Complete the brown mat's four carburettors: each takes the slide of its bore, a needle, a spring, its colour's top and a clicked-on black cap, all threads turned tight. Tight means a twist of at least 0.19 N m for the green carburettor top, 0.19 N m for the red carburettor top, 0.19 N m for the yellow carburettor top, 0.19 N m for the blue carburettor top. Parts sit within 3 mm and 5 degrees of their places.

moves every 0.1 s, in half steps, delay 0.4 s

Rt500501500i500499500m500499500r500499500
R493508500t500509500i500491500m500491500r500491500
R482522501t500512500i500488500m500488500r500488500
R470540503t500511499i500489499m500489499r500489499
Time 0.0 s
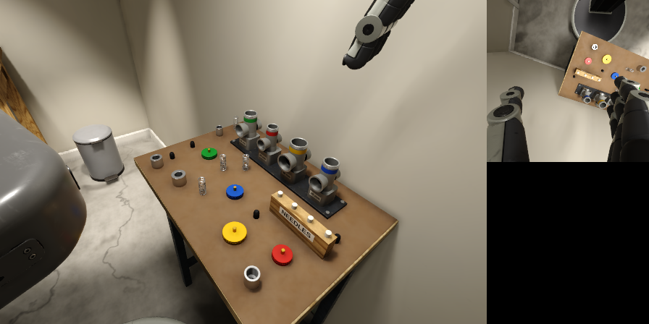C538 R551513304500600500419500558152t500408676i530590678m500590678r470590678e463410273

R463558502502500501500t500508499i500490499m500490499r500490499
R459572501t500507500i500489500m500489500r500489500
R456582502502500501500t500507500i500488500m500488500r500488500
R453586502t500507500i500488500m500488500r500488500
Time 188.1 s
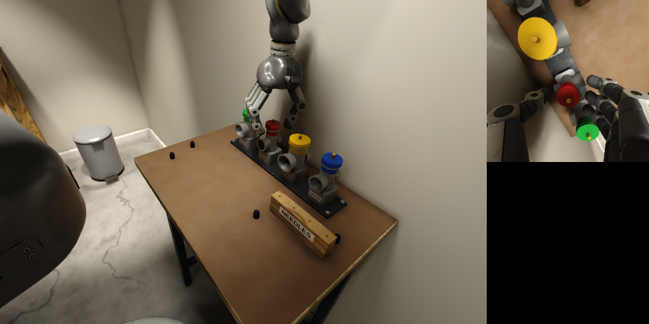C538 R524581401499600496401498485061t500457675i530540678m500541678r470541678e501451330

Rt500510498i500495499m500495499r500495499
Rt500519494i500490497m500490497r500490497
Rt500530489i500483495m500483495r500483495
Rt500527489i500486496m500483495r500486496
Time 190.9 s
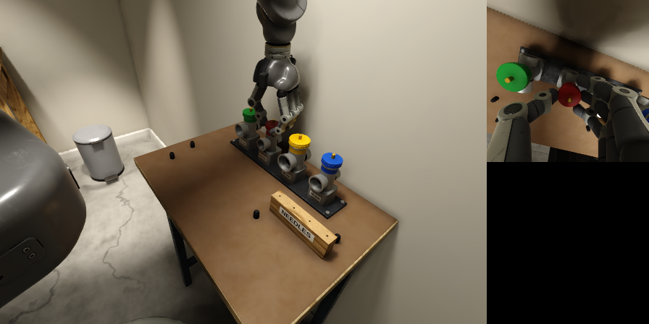C538 R524581401504600502574498433035t500472675i530522677m500531679r470522677e466445352

R500500500500526500500
R500500500
hold
Rt500504499m500493498
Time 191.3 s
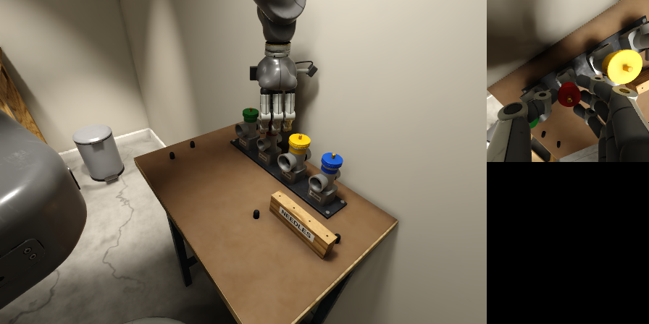C538 R524581401504600498500498400036t500472676i530522677m500531679r470522677e456451359

R500500500500496500500t500502500m500497500
R498500499500488500500t500499500m500501500r500501500
R500500497500450500500t500498500i500502500m500502500r500502500
R499500494500408500500t500496500i500504500m500503500r500504500
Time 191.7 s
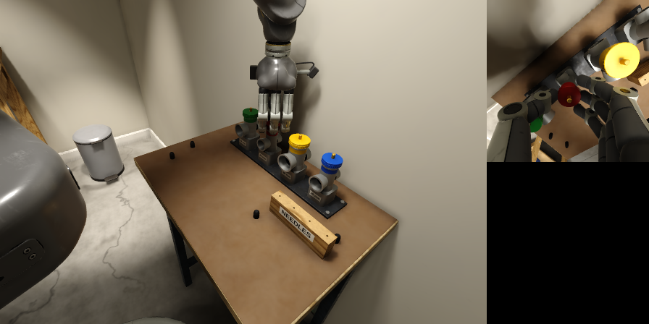C538 R524581401504600498495498400035t500471676i530523677m500530679r470522677e455452360

R502500494500388500500t500495500i500505500m500504500r500505500
R501500498502384501500t500491499i500510500m500506499r500511500
R500500500502384501500t500493500i500509501m500503500r500510501
R501500498500384500500t500496500i500507501m500501499
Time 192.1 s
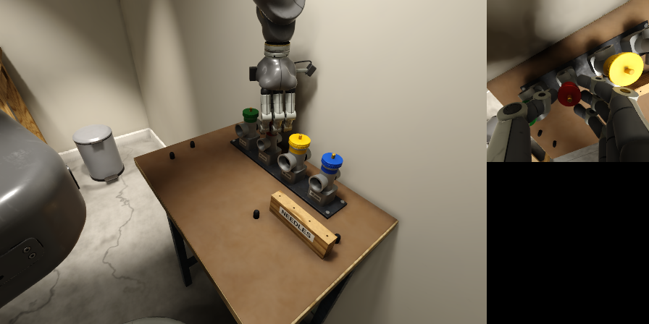C538 R524581401505600499522498402039t500470676i530524677m500532679r470524677e457451359

R501498498500384500500
R500498497500384500500i500502500
R501498498500384500500
R503500500500384500500
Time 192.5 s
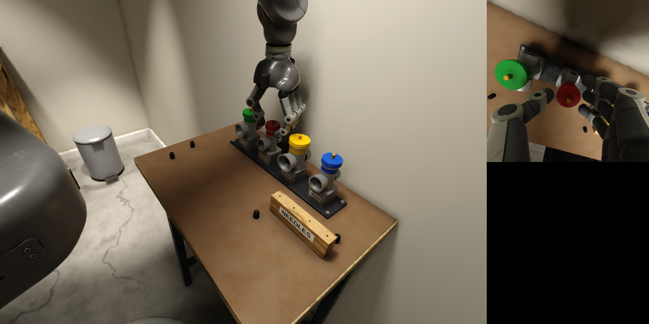C538 R524581400503600503589498455051t500462676i530533678m500537679r470534678e467445351

R502500501502386501500
R500500500499390502500
R501500498499390502500
R500500500500390500500
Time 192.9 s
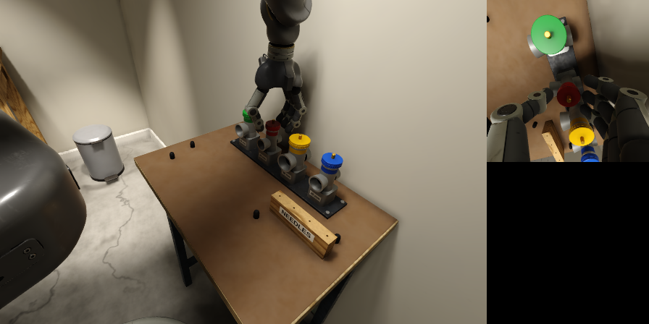C538 R524581400501600504591498541051t500462676i530536678m500536678r470535678e477443344

R501500498500390500500
R500500500500390500500
R502500501500390500500
R502500501500390500500
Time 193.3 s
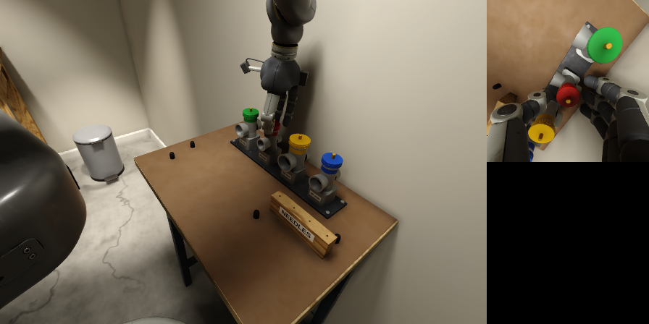C538 R524581400497600503529498596051t500462676i530536678m500536678r470535678e487444338

R499502502500390500500
R499500502500390500500
R500500500500390500500
R500500500500390500500
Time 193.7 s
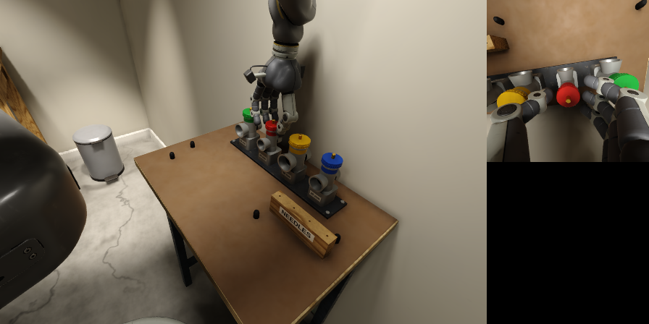C538 R524581400496600499447498585051t500462676i530536678m500536678r470535678e494447334

R500500500500408500500
R499500502500450500500
hold
hold
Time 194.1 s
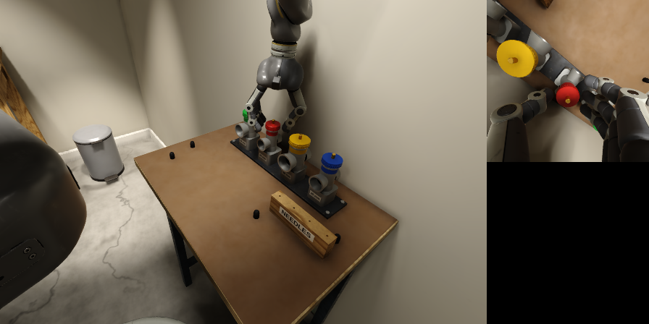C538 R524581400498600496400498507051t500462676i530536678m500536678r470535678e500450330

hold
Rt500507500i500494500m500493500r500495500
Rt500510500i500490500m500489500
Rt500505500i500495500m500494500r500495500
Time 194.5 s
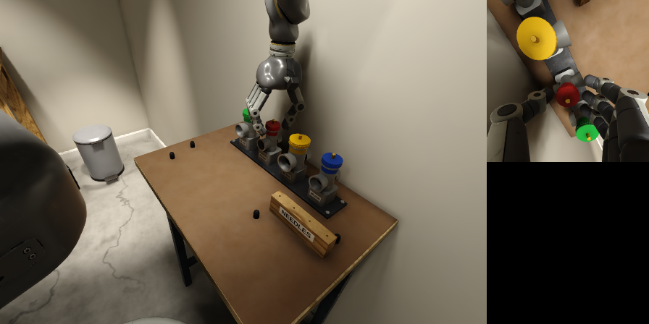C538 R524581401499600496401498484051t500462676i530536678m500536678r470535678e501451330

Rt500505500i500495500m500495500r500495500
Rt500499500i500497500m500501500r500495500
Rt500509498i500496499m500495499r500496499
Rt500520493i500491497m500489497r500492497
Rt500530488i500486496m500483495r500487496
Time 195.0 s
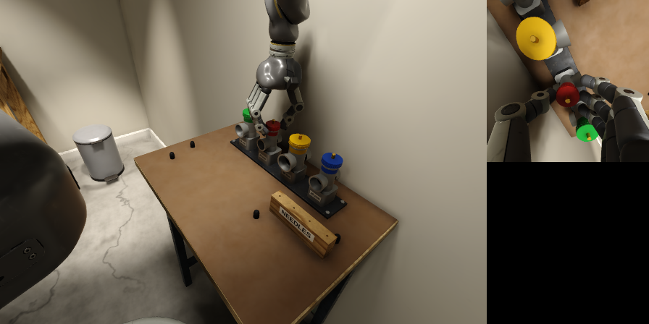C538 R524581401499600496401498485038t500468676i530529678m500529678r470531678e501451330

R500500500500516500500t500527489i500489497r500490497
R498498499500560500500t500524491i500493498m500481495r500493498
R495498496500598500500t500518494i500499500m500483496r500499500
R495498496500612500500t500512496i500503501m500485497r500503501
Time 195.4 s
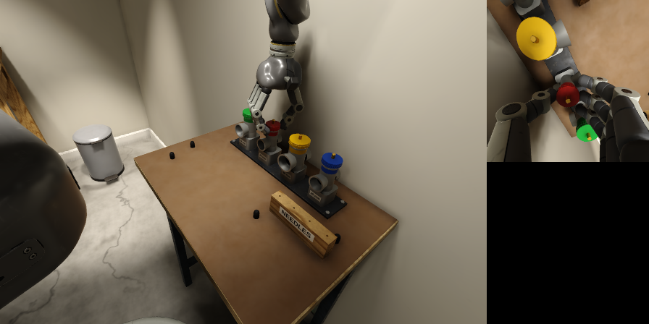C538 R524581401499600496401498485035t500471675i530523676m500529678r470524676e501451330

R496498499500612500500t500508498i500506502m500488497r500506502
R496498499498612499500t500505499i500507502m500489498r500507502
R497498498498614499500t500503499i500506502m500490498r500506502
R497498498500614500500m500491498
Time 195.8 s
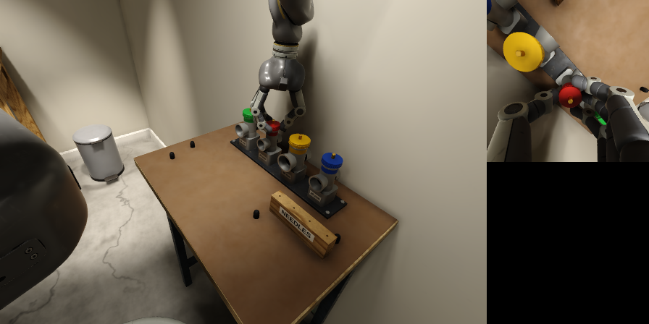C538 R525581400497600497403498525034t500474675i530514674m500532678r470516674e500450331

R497500498500612500500m500489498
R496500499500610500500t500507498i500500501m500488497r500499500
R496500499500612500500t500509498i500499500
R496500499500612500500m500488497
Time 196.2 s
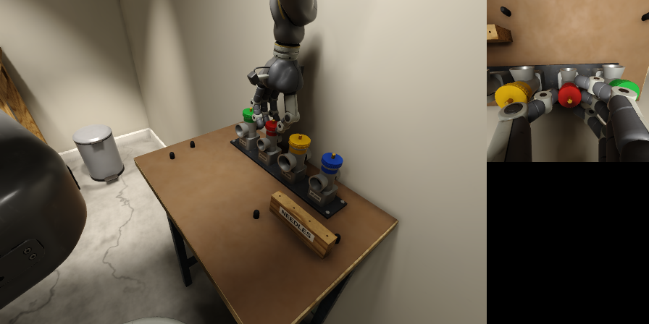C538 R525581400495600500456498590035t500472676i530520676m500531679r470522676e494447334

R494500501500612500500t500508498m500489498
R496500502500612500500t500506498m500490498
R496500502499612502500t500505499i500501500r500501500
R498500503499612502500t500503499m500491498r500502500
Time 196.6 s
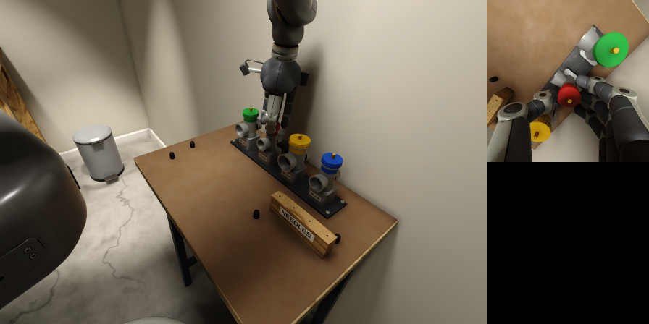C538 R524581400497600504538498592035t500472676i530522677m500531678r470523677e487444337

R498500503500614500500i500502500
R498500503498616499500t500503499
R500500503500616500500m500489498
R500500503500616500500t500506498i500499500m500488497r500499500e457518533
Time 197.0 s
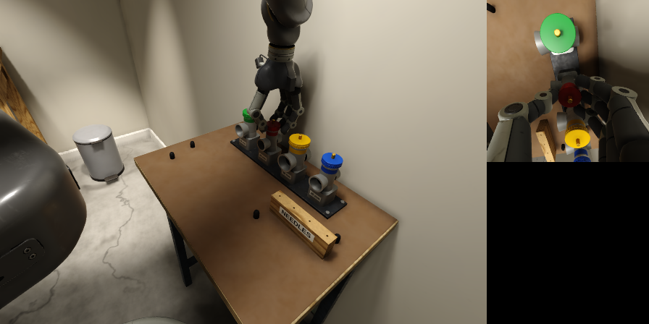C538 R523581400500600505598499521035t500473676i530522677m500531679r470523677e475443345

R500500503499618502500t500507498i500498500
R500500503500618500500t500508498m500488497r500498500
R500502503500616500500
R500500503500586500500m500490498
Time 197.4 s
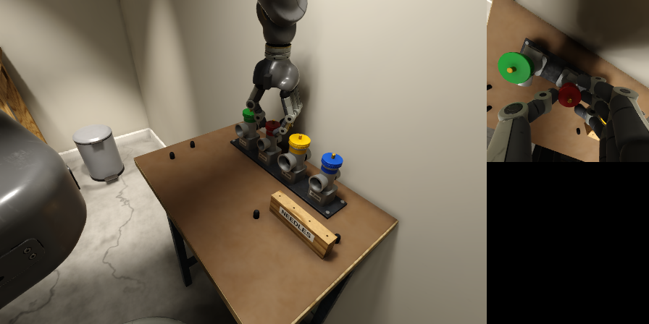C538 R524581401504600503585498447036t500472676i530523677m500531679r470524677e467445351

R500500500500538500500t500506498r500501500
Rt500504499i500501500m500491498
Rt500503499i500502500r500502500
Rt500502499m500492498
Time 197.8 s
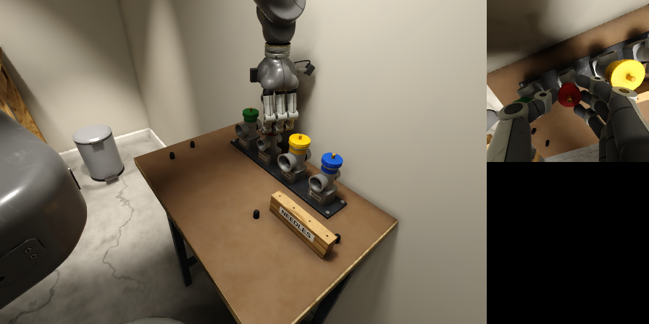C538 R524581401504600499511498401035t500472676i530521677m500531679r470523677e457451359

R500500500500496500500t500501499i500501500m500496499
R498500499500492500500t500501500i500499500m500501500r500499500
R498500499500464500500t500499500i500501500m500502500r500501500
R498500496500420500500t500498500i500502500m500503500r500502500
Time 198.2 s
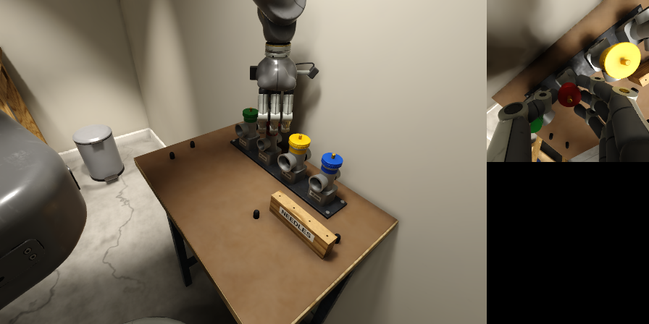C538 R524581401504600498494498400036t500472676i530522677m500531679r470524677e455452360

R502500494500392500500t500496500i500504500m500504500r500504500
R502498497500384500500t500491500i500511501m500507500r500509501
R501500498500382500500t500491500i500511501m500503500r500509501
R498500499500384500500t500494500r500508501
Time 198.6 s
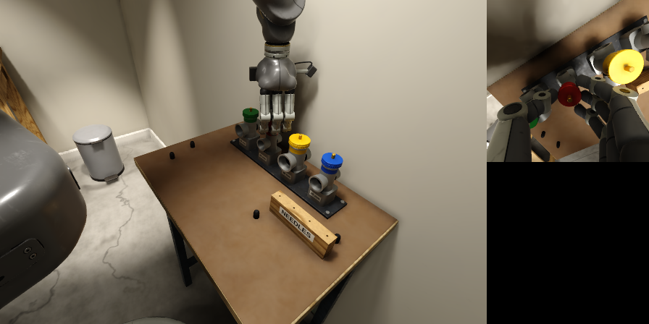C538 R524581401504600499515498401039t500470676i530523677m500533679r470524677e457451359

R500498497500384500500m500498499
R501498498500384500500t500500499i500502500
R503500500502384501500t500501500
R503500500500384503500
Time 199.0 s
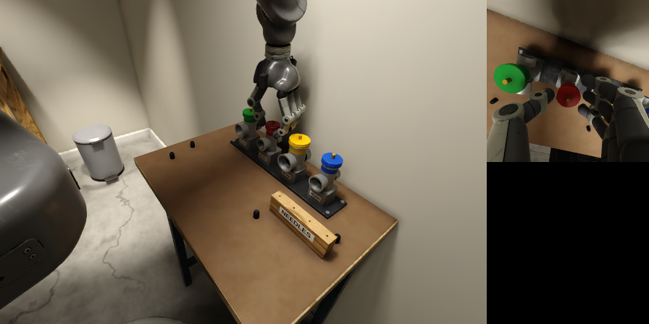C538 R524582401504600503591498459052t500462676i530534678m500538679r470534678e469444350

R501500498499386502500
R501500498500388500500
R500500500500390500500
R502500501500390500500
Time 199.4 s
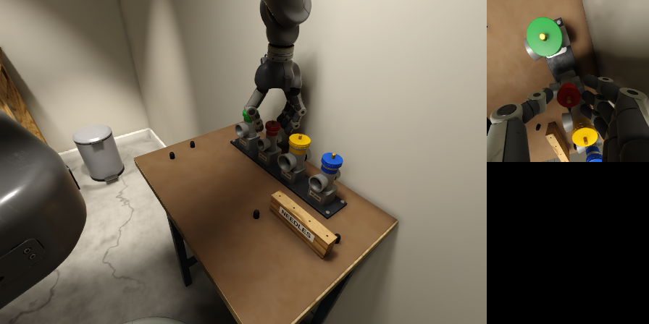C538 R524581400500600505594498535051t500462676i530535678m500536678r470535678e477443344

R502500501500390500500
R500500500500390500500
R500500500500390500500
R502500501500390500500
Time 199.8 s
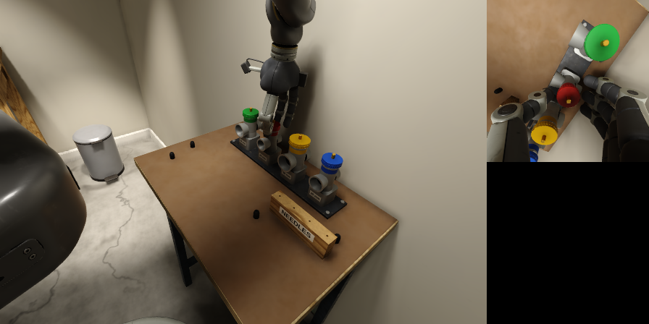C538 R524581400497600503535498594050t500462676i530536678m500536678r470536678e487444338

R502500501500390500500
R500500500500390500500
R500500500500390500500
R499500502500390500500
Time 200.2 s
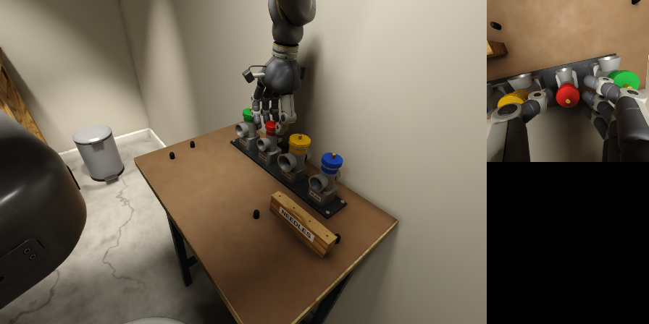C538 R524581400496600500453498588050t500462676i530536678m500536678r470536678e494447334

R499500502498398499500
R499500502500436500500
hold
R501500498500498500500
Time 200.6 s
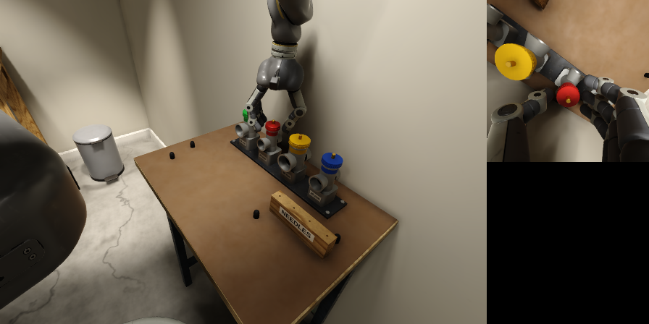C538 R524581400497600497403498523050t500462676i530536678m500536678r470536678e499450331

R500500500
Rt500505500i500496500m500496500r500496500
Ri500490500m500490500r500495500
Rt500505500i500495500m500495500r500495500
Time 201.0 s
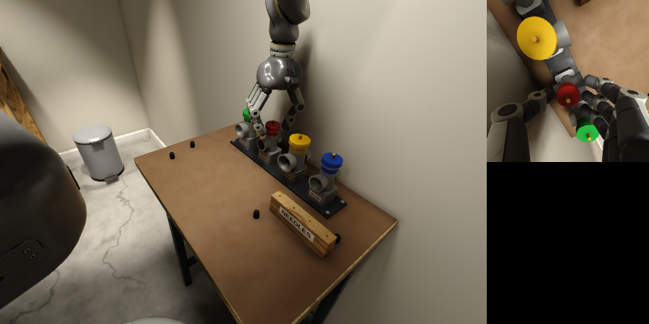C538 R524581401499600496401498484050t500462676i530536678m500536678r470536678e501451330

Rt500505500i500495500m500495500r500495500
Rt500505500i500497500m500501500r500495500
Rt500502500i500500501m500499500r500499500
Rt500511497i500495499m500493499r500496499
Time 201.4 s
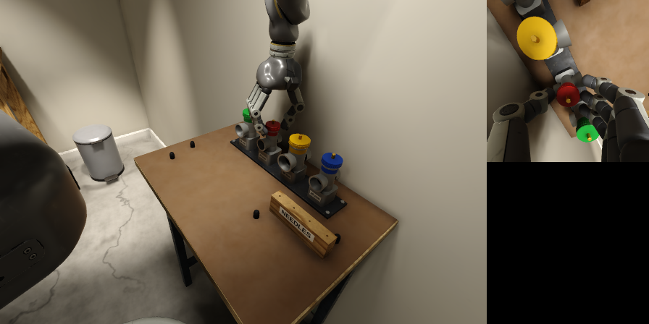C538 R524581401499600496401498484042t500466676i530530678m500531678r470532678e501451330

R498500499t500521492i500490497m500486496r500491497
R498500499500508500500t500528489i500486495m500483495r500487496
R498500499500548500500t500524490i500490497r500490497
R497498498500590500500t500522492m500481495
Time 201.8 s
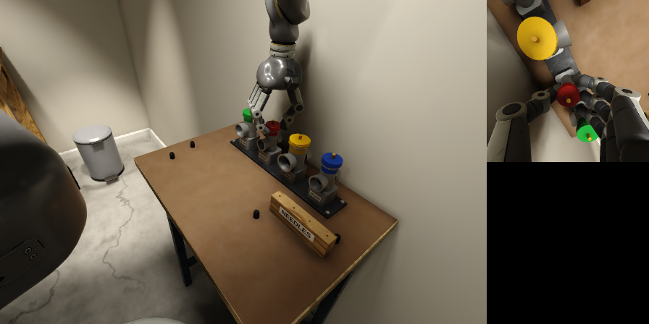C538 R524581401499600496401498485038t500469676i530528678m500530678r470528678e501451330

R497498498500608500500t500516495i500500501m500484497r500500501
R497498498500612500500t500513496i500503501m500486497r500503501
R496498499500614500500t500509498i500505502m500487498r500505502
R496500499500614500500t500506499i500505502m500489498r500505502
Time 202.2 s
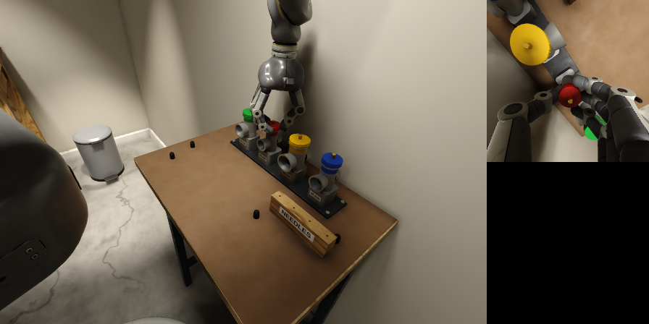C538 R525582400498600496400498509035t500474675i530515674m500532678r470517674e501451330

R496498499500612500500t500504499i500505502m500490498r500505502
R496500499498612499500t500504499i500504501m500491498r500504501
R496500499498612499500t500503499i500503501
R496500499500612500500t500503499i500503500m500492498r500503500
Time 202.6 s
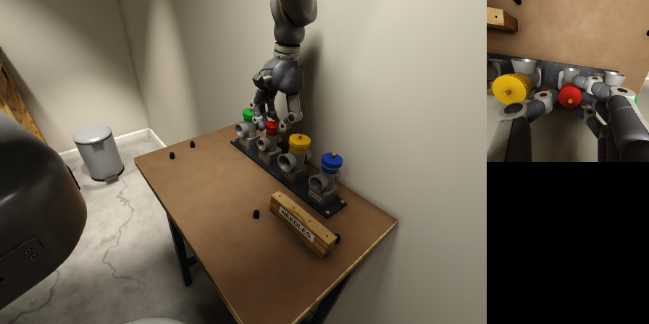C538 R525582400495600499441498581036t500473675i530518676m500532679r470519676e497448332

R496500499500612500500t500504499i500501500m500490498r500501500
R497500500500612500500t500506498i500499500m500489498r500499500
R496500502500612500500t500510497i500497499m500487497r500497499
R496500502500612500500
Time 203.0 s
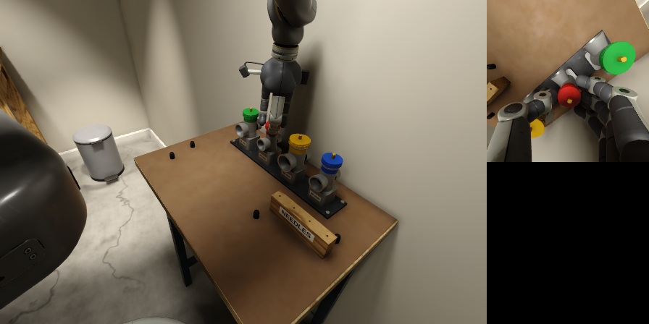C538 R524581400497600503522498598037t500471676i530522677m500531679r470524677e490445336

R496500502500612500500m500487497
R498500503500614500500m500488497r500499500
R499500502500616500500t500508497m500489497
R500500503500616500500t500507498e457512533
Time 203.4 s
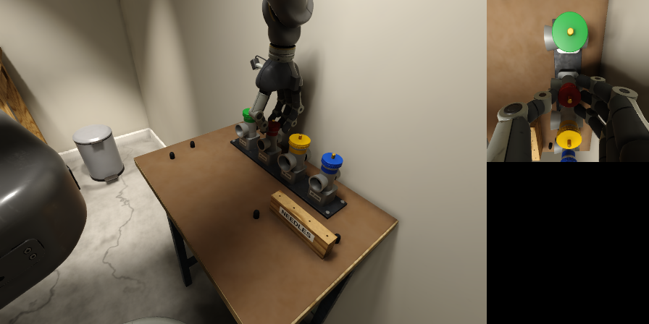C538 R523582400500600505593498537036t500472676i530521677m500531679r470523677e478443343

R500500503500618500500
R500500503500618500500t500506498m500487497r500501500
R502500501500616500500i500501500
R502500501500616500500m500488497
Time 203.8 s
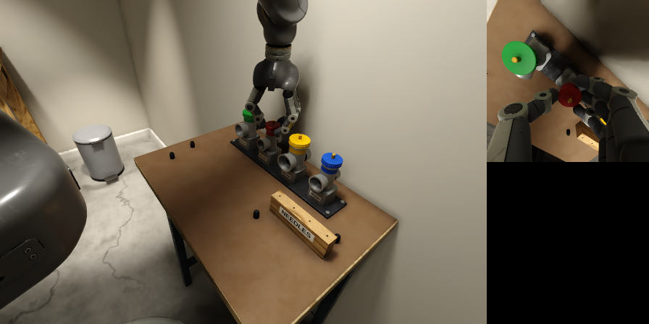C538 R523582401503600503593498463036t500472676i530521676m500532679r470522676e470444349

R502500501500598500500t500507498m500488497
R502500501500554500500t500509497i500499500m500487497r500499500
Rt500510497i500498500r500498500
Rm500486497
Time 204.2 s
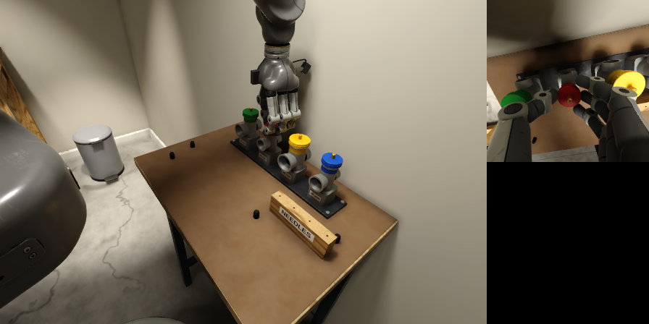C538 R524582401505600499529498404036t500472676i530521676m500531679r470522677e460448356

hold
R498500499500498500500t500506498m500492498
R498500499500494500500t500501500i500501500m500498500r500501500
R500500497500474500500t500499500i500502500m500501500r500502500
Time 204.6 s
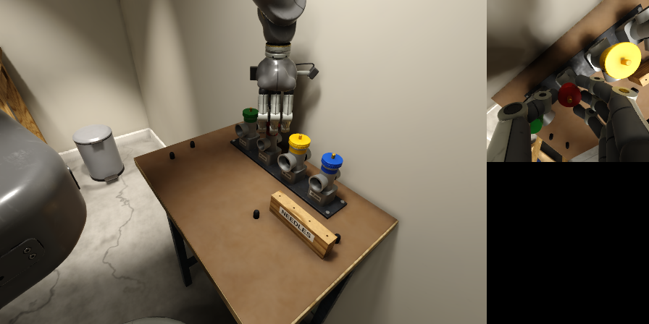C538 R524582401504600498494498400036t500472676i530520676m500531679r470521677e456452360

R498500496500432500500t500497500i500504500m500503500r500504500
R499500494500398500500t500496500i500505500m500504500r500505500
R501500496502386501500t500493500i500510501m500506500r500509501
R501498498502384501500t500491500i500511501m500504499r500510501
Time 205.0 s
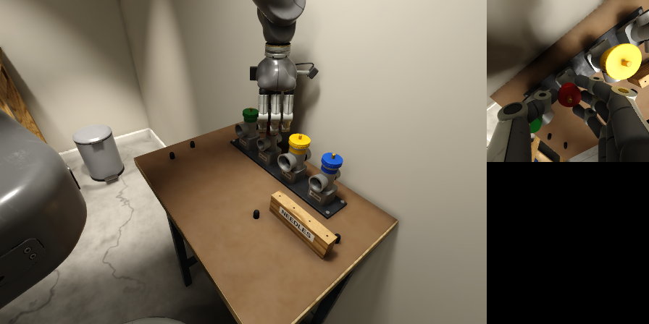C538 R524582401504600498499498400037t500471676i530520676m500532679r470521677e456452360

R501498498500384500500t500494500i500510501m500501499r500509501
R500500497500384500500r500506501
R501500498500384500500i500504501m500499500
R501500498500384500500
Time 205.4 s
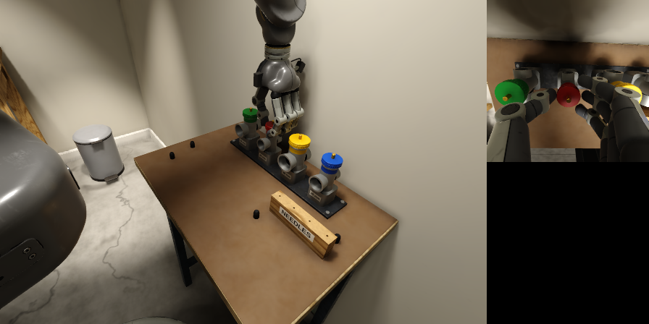C538 R524582401504600501568498427047t500466676i530527677m500536679r470528677e463447354

R500498500500384500500r500501500
R500498500500386500500
R503500500499388502500
R503502500499390502500
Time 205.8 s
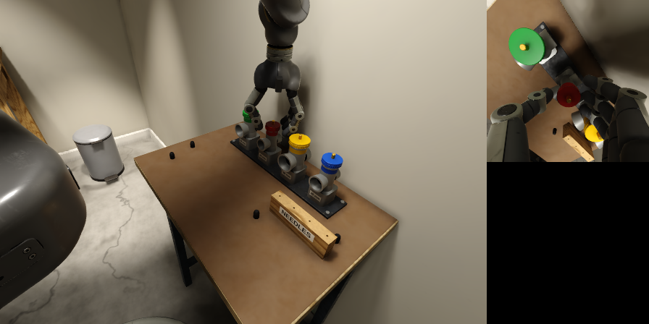C538 R524582400502600504600498507052t500462676i530535678m500537678r470535678e474443347

R503500500500390503500
R500500500502390501500
R500500500500390500500
R500500500500390500500
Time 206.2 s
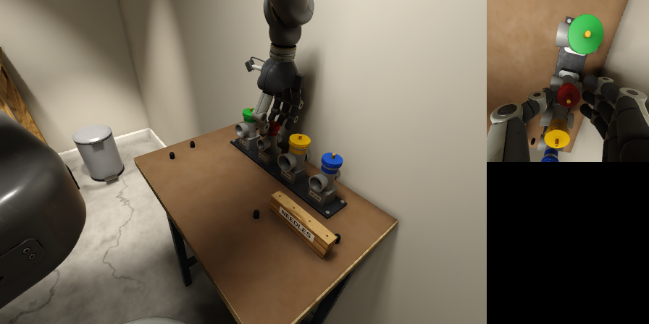C538 R524582400498600503559498581051t500462676i530536678m500536678r470536678e484444340

R502500501500390500500
R500500500500390500500
R500500500500390500500
R499500502500390500500
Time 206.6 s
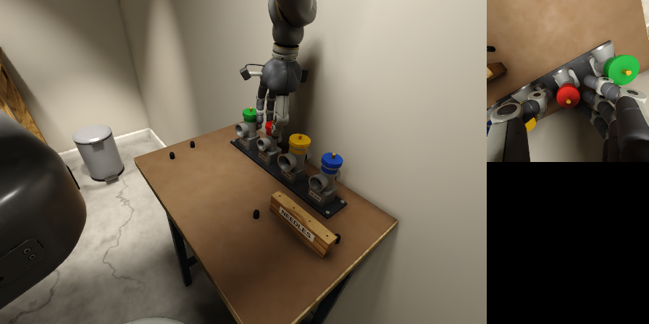C538 R524582400496600501478498598051t500462676i530536678m500536678r470536678e492446335

R499500502500390500500
R500500500500392500500
R500500500500424500500
R500500500500468500500
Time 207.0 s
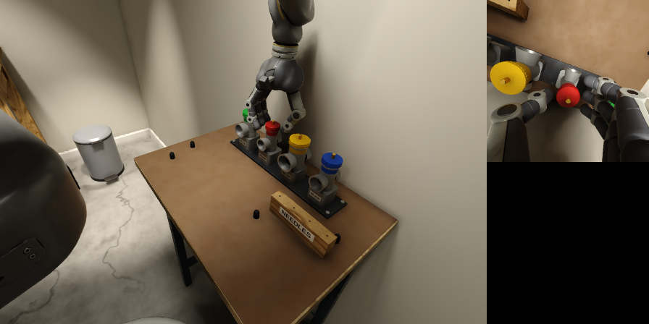C538 R524582400496600497413498549051t500462676i530536678m500536678r470536678e498449332

hold
hold
Rt500502500i500498500m500498500r500498500
Rt500510500i500490500m500490500r500490500
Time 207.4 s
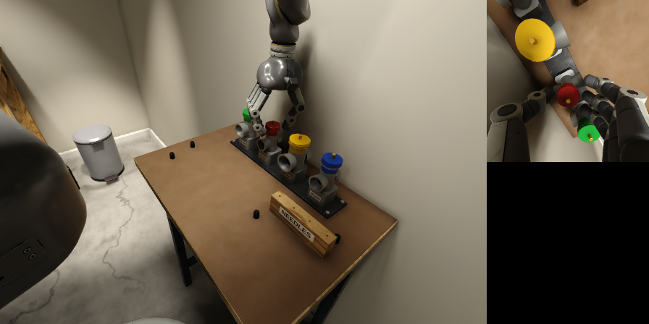C538 R524582400499600496401498484051t500462676i530536678m500536678r470536678e501451330

Rt500512500i500488500m500488500r500488500
Rt500512500i500488500m500488500r500488500
Rt500506500i500498500m500499500r500498500
Rt500511496i500497498m500493497r500497498
Rt500522490i500492496m500487495r500493496
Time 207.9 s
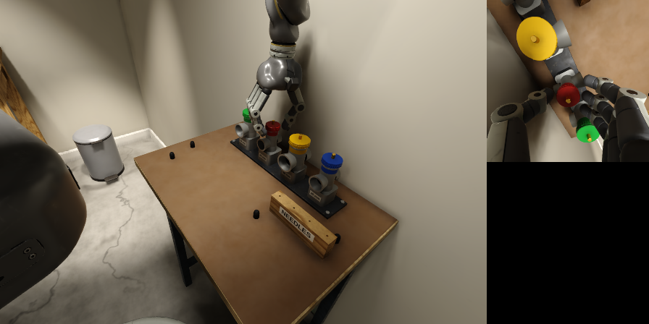C538 R524582401499600496401498485042t500466676i530531678m500532678r470531678e501451330

Rt500528487i500488495m500482494r500488495
R496500499500502500500
R496498499500534500500t500526489i500492498m500477493r500492498
R494498498500578500500
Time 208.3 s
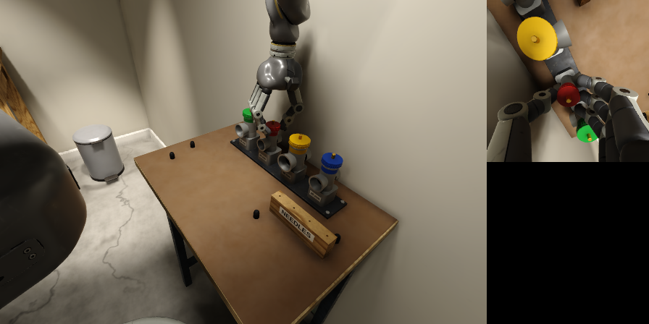C538 R525582401499600496401498485035t500471676i530523677m500530678r470524677e501451330

R494498498500606500500m500476493r500497500
R494498498500614500500
R496498499498614499500m500475493
R496498499498614499500t500525490
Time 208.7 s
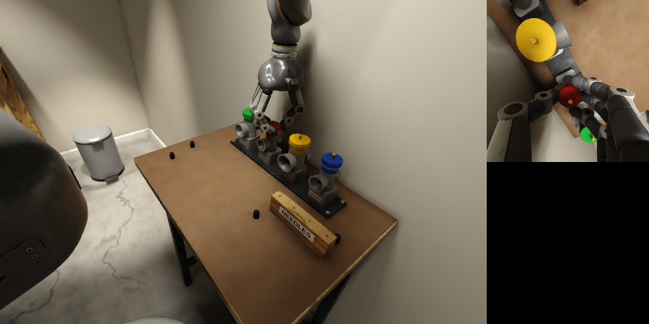C538 R525582401498600496400498495033t500475674i530513673m500531678r470513673e501452330

R496498499500612497500
R494498501500612497500
R494498501500614500500
R495498504500614500500
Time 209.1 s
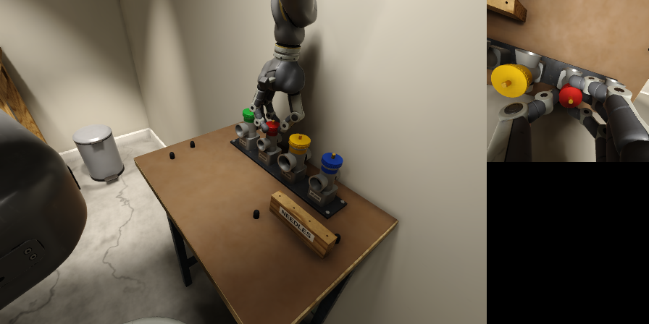C538 R525582400495600498428498569033t500475674i530510673m500532678r470511673e497449332

R496498505498612499500
R496498505497612500500
R498498506499614502500
R499498504500614500500
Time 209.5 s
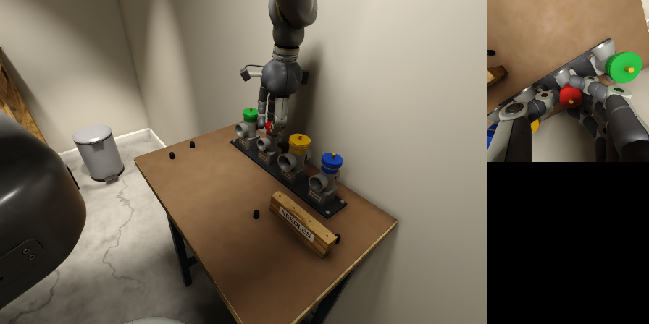C538 R524582399496600503505498600033t500476674i530510673m500532679r470510673e491445335

R501498506500614500500
R502498504499616502500
R502498504499618502500e456508535
R503498502499618502500
